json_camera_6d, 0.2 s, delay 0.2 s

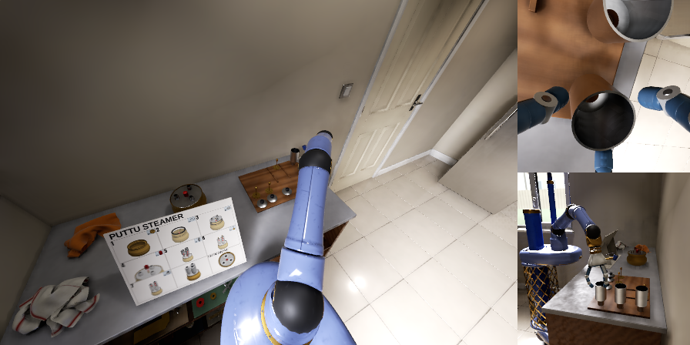R 319 -22 991, 10 52 85, 97 -23 3, 69, tips 0 -43 147, 37 21 147, -36 21 147. Base. Camera 785, 0 -73 -68
{"arm": {"position": [0.319, -0.022, 0.991], "rotation": [-0.213, -0.820, 0.531, 0.972, -0.234, 0.030], "gripper": 0.069, "thumb": [0.000, -0.043, 0.147], "index": [0.037, 0.021, 0.147], "middle": [-0.036, 0.021, 0.147]}, "base": [0.000, 0.000, 0.000]}

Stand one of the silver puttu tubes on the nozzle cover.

{"arm": {"position": [0.320, -0.005, 1.007], "rotation": [-0.213, -0.821, 0.530, 0.972, -0.234, 0.028], "gripper": 0.059, "thumb": [0.000, -0.038, 0.147], "index": [0.032, 0.018, 0.147], "middle": [-0.031, 0.018, 0.147]}, "base": [0.000, 0.000, 0.000]}
